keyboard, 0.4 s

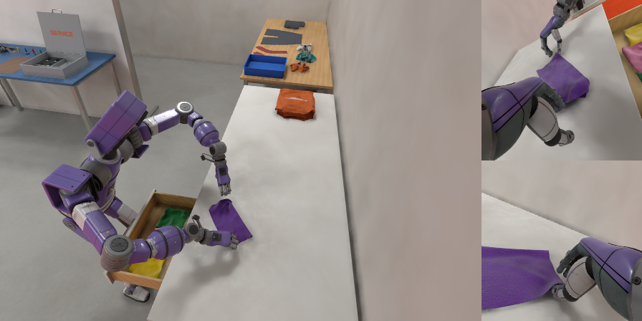R -32 1127 724, 31 92 25, 95 -29 -12, 24, tips 15 27 124, 21 66 125, 4 66 125, -12 67 122. L -83 1099 1026, -2 100 7, -34 -7 94, 46, tips 15 -17 124, 21 -77 126, 4 -77 125, -13 -78 122. Base. Camera 1956, 1 66 75, 100 -2 0

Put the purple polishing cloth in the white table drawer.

R> a10 r4 s4 L> d13 r12 s14 k2 j1 x1
